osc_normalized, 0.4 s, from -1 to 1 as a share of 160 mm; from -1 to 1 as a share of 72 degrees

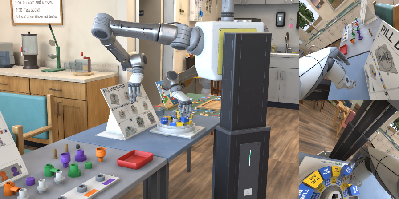R 264 113 98, 0 0 -100, -97 -23 0, 18, tips 15 26 134, 16 72 135, 7 49 68, -11 46 60. L 326 399 203, -1 0 -100, 87 -50 -1, 35, tips 13 -15 134, 16 -86 135, 7 -47 80, -11 -43 71. Base. Camera -1527 1078 600, 90 -38 -20, -39 -92 0

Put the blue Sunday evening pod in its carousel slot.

[0.005, -0.002, -0.041, -0.001, 0.001, -0.007, 0.94, 0.000, 0.000, 0.000, 0.000, 0.000, 0.000, 0.000, 0.000, 0.000, 0.000, 0.000, 0.000, 0.000, 0.000, 0.000, 0.000, 0.000, 0.000, 0.32, 0.000, 0.000, 0.000, 0.000, 0.000, 0.000, 0.000, 0.000, 0.000, 0.000, 0.000, 0.000, 0.000, 0.000, 0.000]
